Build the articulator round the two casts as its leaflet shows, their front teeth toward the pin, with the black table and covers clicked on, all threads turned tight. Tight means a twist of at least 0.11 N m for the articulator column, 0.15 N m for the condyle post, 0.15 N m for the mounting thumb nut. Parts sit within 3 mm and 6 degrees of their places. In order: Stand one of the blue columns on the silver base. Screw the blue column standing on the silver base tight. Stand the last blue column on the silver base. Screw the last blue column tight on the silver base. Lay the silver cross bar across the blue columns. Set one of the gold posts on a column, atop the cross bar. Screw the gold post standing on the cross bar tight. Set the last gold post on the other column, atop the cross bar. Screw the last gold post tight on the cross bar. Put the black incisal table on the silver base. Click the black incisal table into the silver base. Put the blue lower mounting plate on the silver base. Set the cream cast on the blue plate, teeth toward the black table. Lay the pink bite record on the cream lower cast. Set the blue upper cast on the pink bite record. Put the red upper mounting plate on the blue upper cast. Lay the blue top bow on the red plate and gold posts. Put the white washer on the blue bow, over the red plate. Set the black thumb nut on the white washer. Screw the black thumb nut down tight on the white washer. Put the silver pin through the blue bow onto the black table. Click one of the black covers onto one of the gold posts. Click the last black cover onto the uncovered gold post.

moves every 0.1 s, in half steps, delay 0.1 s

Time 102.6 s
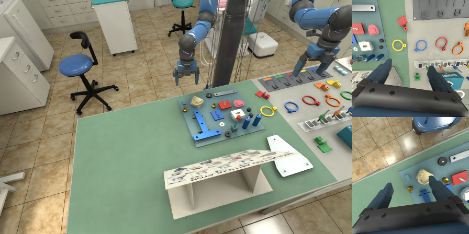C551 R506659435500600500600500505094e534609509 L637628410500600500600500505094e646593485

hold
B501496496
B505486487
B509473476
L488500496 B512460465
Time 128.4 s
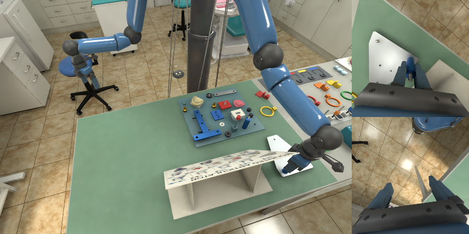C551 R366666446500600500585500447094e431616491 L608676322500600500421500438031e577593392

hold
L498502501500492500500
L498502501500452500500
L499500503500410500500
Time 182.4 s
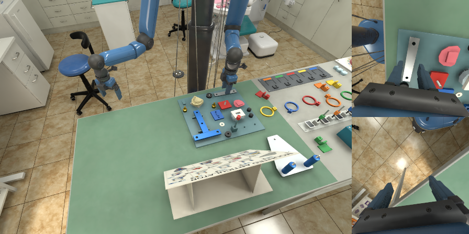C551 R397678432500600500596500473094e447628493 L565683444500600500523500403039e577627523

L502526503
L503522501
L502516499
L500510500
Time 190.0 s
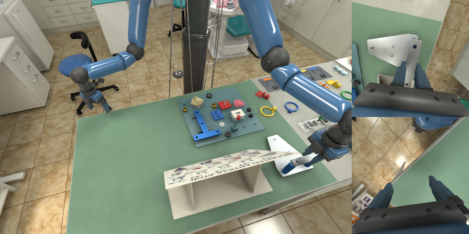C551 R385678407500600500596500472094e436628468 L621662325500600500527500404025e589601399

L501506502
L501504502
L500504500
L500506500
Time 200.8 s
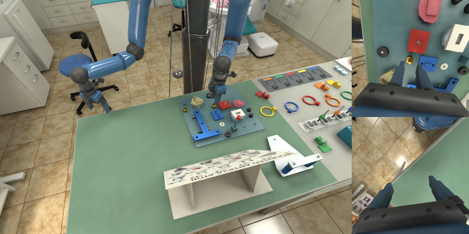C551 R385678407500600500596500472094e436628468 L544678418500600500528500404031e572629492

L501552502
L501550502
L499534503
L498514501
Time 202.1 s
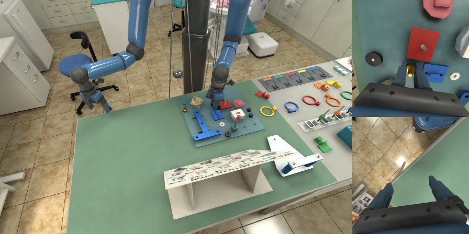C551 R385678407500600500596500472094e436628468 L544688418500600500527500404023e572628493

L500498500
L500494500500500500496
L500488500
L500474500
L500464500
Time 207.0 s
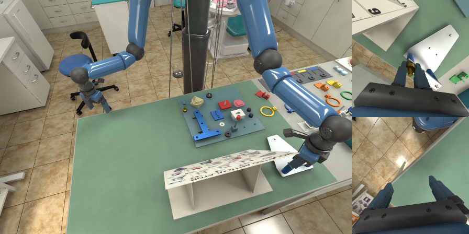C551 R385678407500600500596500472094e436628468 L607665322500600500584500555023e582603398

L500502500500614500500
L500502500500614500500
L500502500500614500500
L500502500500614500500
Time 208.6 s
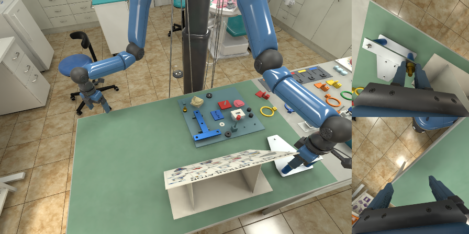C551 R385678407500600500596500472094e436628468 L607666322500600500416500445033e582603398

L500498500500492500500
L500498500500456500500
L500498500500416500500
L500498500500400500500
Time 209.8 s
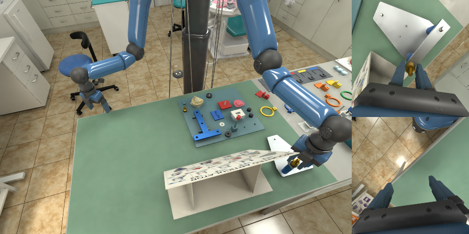C551 R385678407500600500596500472094e436628468 L607665322500600500579500439030e582603398

L500498500500396500500
L500498500500396500500
L500498500500398500500
L498500501501398502500
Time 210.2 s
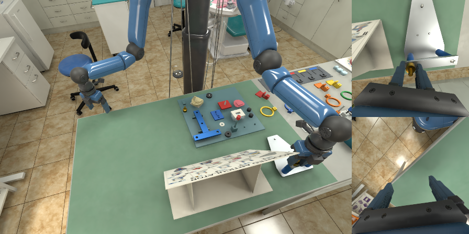C551 R385678407500600500596500472094e436628468 L607665322500600500599500514030e582603398

L500500500500398500500
L500498500500398500500
L498498501500404500490
L500498500500442500500
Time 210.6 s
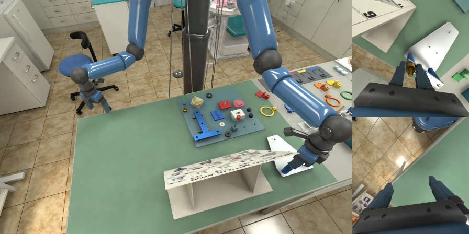C551 R385678407500600500596500472094e436628468 L607665322500600500561500579030e582603398

L500500500500482500500
hold
L500500500498500501500
hold
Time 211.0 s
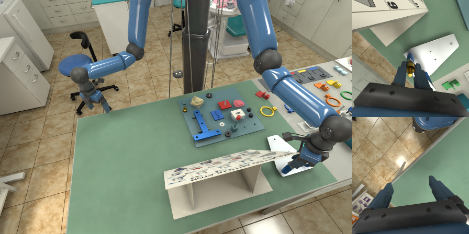C551 R385678407500600500596500472094e436628468 L607665322500600500554500584023e582603398

L500500500500500500495
hold
hold
L500500500500544500500
L500500500500588500500
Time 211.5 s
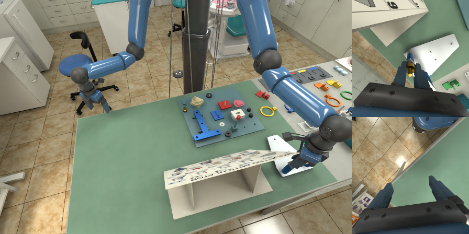C551 R385678407500600500596500472094e436628468 L607665322500600500565500576023e582603398

L500500500500600500500
L500500500500602500500
L500500500500604500500
L500500500500602500500
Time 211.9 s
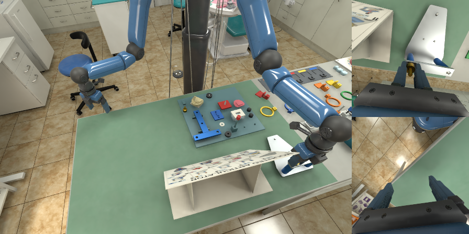C551 R385678407500600500596500472094e436628468 L607665322500600500600500507023e582603398

L500500500500602500500
L500500500500602500500
L499500498500602500500
L497500499500604500500
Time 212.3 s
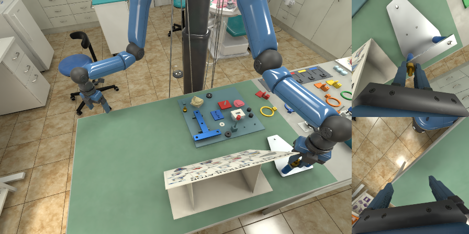C551 R385678407500600500596500472094e436628468 L608665322500600500582500442023e582603398

L497500499500604500500
L497500499500602500500
L497500499500602500500
L498500501500602500500
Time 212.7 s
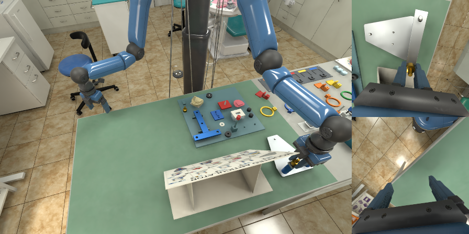C551 R385678407500600500596500472094e436628468 L608665322500600500516500401023e582603398

L498500501500602500500
L498500501500604500500
L497500499500604500500
L497500502501594502510
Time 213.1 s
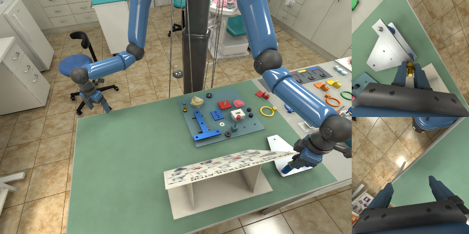C551 R385678407500600500596500472094e436628468 L608665322501600500441500419023e582603398

L497500502501558502506
L498500501500520500500
hold
L498500501500492500500
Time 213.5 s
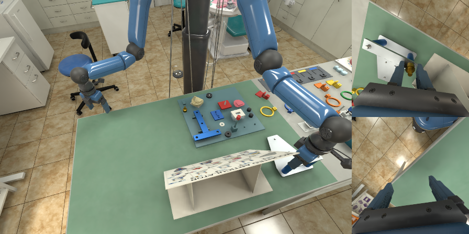C551 R385678407500600500596500472094e436628468 L607665322500600500416500446033e582603398

L501500502500456500500
L501498502500416500500
L501498502500400500500
L500500500500398500500
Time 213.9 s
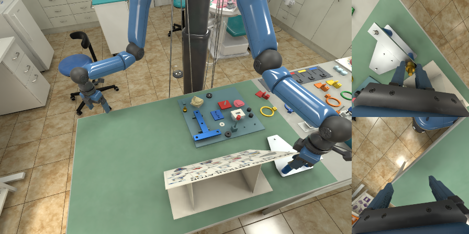C551 R385678407500600500596500472094e436628468 L607665322500600500455500410029e582603398

L500500500500398500500
L500498500500398500500
L500498500500398500500
L501500502500398500500
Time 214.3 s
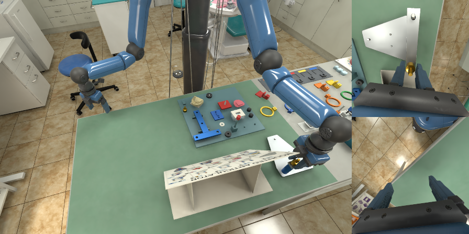C551 R385678407500600500596500472094e436628468 L607665322500600500532500405029e582603398

L501500502500398500500
L500500500500396500500
L498500501500396500500
L498498501500398500500
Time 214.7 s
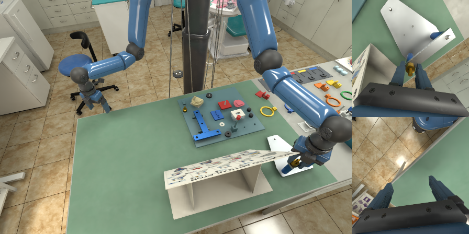C551 R385678407500600500596500472094e436628468 L607665322500600500590500457029e582603398

L498498501500398500500
L500500500500398500500
L500500500500398500500
L500498500500398500500
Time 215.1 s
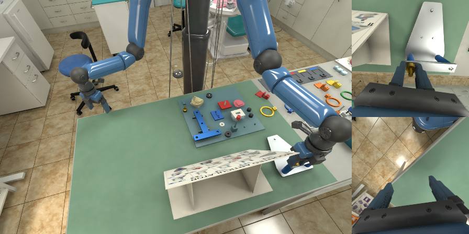C551 R385678407500600500596500472094e436628468 L607665322500600500594500533029e582603398

L500500500500398500500
L500500500500404500490
L500498500500440500500
hold
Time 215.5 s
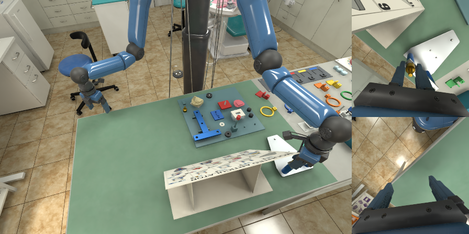C551 R385678407500600500596500472094e436628468 L607665322500600500555500584029e582603398

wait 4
L500500500500500500496
hold
hold
L500500500500544500500
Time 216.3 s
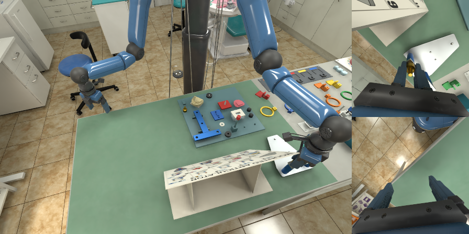C551 R385678407500600500596500472094e436628468 L607665322500600500554500584023e582603398

L500500500500588500500
L500500500498602501500
L500500500498602501500
L500500500500602500500
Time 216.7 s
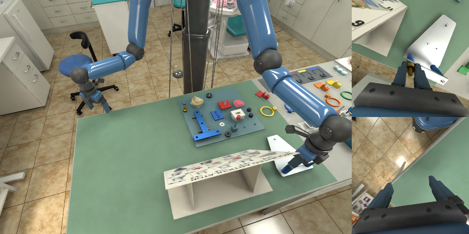C551 R385678407500600500596500472094e436628468 L607665322500600500593500536023e582603398

L500500500500602500500
L500500500500602500500
L500500500500604500500
L498500501500602500500
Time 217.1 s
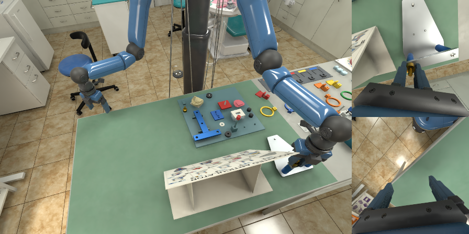C551 R385678407500600500596500472094e436628468 L607665322500600500591500459023e582603398

L498500501500602500500
L498500501500602500500
L498500501500602500500
L498500501500604500500
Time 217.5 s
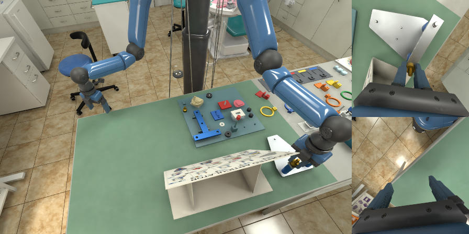C551 R385678407500600500596500472094e436628468 L608665322500600500544500410023e582603398

L498500501500604500500
L498500501500602500500
L498500501500602500500
L498500501500602500500
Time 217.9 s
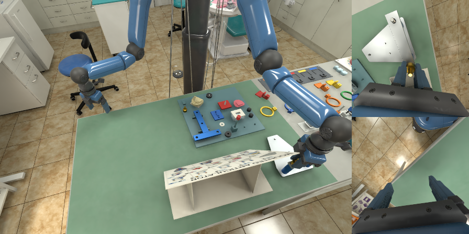C551 R385678407500600500596500472094e436628468 L608665322500600500458500409023e582603398

L498500501500596500510
L498500501500560500506
hold
hold
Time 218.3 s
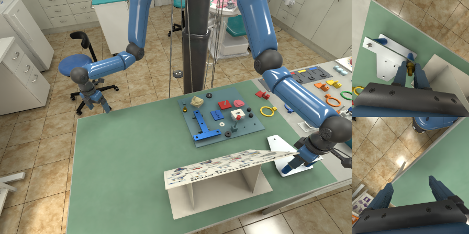C551 R385678407500600500596500472094e436628468 L607665322500600500416500445023e582603398

hold
hold
L500500500500492500500
L501500502500456500500
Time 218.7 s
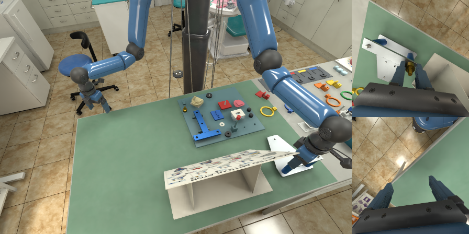C551 R385678407500600500596500472094e436628468 L607665322500600500417500445029e582603398

L503500501500418500500
L503500501500400500500
L500498500500398500500
L498498501500398500500
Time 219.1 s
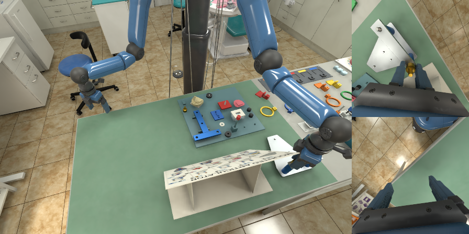C551 R385678407500600500596500472094e436628468 L608666322500600500456500410029e582603398

L498498501500398500500
L500500500500398500500
L500500500500398500500
L501500502500398500500
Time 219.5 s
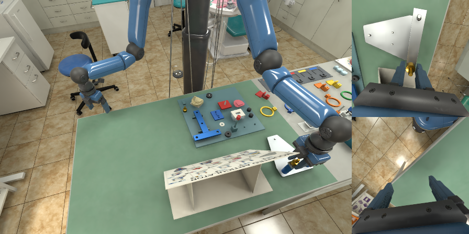C551 R385678407500600500596500472094e436628468 L607666322500600500541500409029e582603398

L501500502500398500500
L500498500500396500500
L498498501500396500500
L498500501500398500500
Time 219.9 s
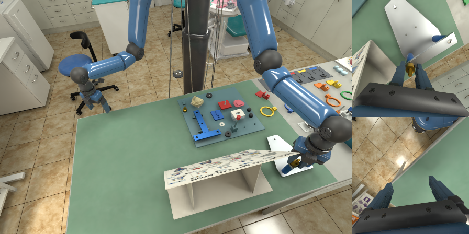C551 R385678407500600500596500472094e436628468 L607665322500600500594500466029e582603398

L500500500500398500500
L500498500500398500500
L500498500500398500500
L500500500500398500500
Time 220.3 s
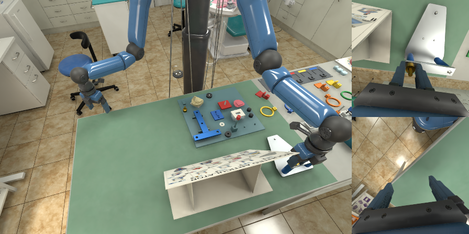C551 R385678407500600500596500472094e436628468 L607665322500600500590500543029e582603398

L500500500500404500491
L498500501500442500500
L500498500498482501500
hold
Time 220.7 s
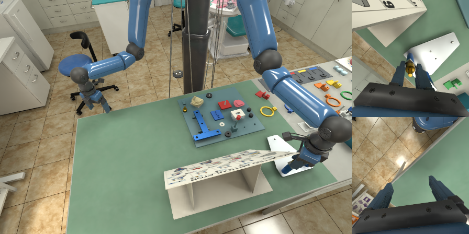C551 R385678407500600500596500472094e436628468 L607666322500600500555500583029e582603398

L501500502500500500500
hold
hold
L498500501500500500495
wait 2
L501500502500544500500
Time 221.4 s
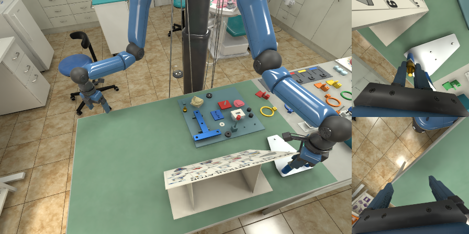C551 R385678407500600500596500472094e436628468 L607665322500600500554500584023e582604398

L501500502500588500500
L501500502500600500500
L501500502500602500500
L499500503500602500500
